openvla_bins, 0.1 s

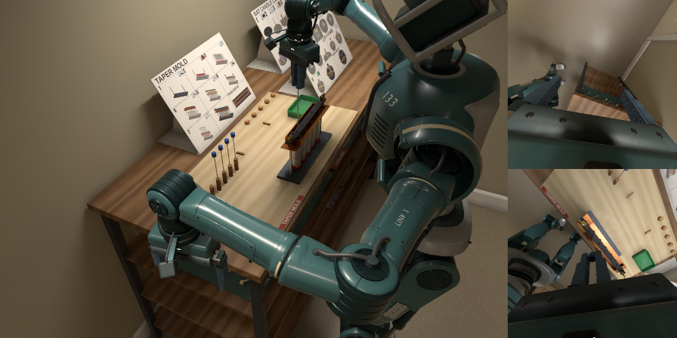R 123 -240 1132, 5 76 65, -60 -50 63, 12. L -113 197 759, 5 76 64, -95 -16 27, 110. Base. Camera 1742, -5 -76 -65

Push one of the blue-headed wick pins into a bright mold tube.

128 131 131 128 128 129 0 128 128 128 128 128 128 255 128 128 128
